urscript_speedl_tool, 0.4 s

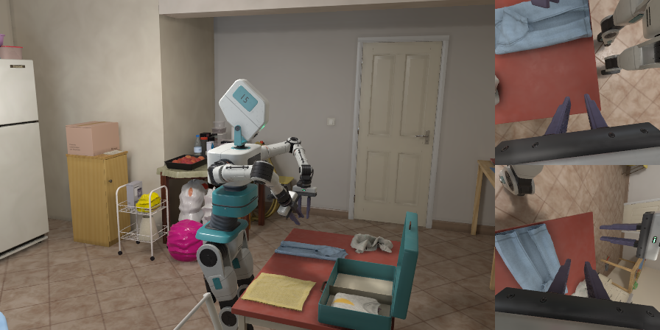R 269 739 2157, 46 72 52, 49 -69 53, 34. L 316 783 2346, -2 100 -6, -94 0 34, 34. Base. Camera 895, 0 21 98, 100 0 0

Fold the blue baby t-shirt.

speedl(in_tool([-0.039, -0.186, -0.047, 0.69, -0.40, 1.45]), a=5) # right
rq_move(188) # right
speedl(in_tool([0.000, 0.000, 0.000, 0.00, 0.00, 0.00]), a=5) # left
rq_move(186) # left
set_base([0.000, 0.000, 0.000])
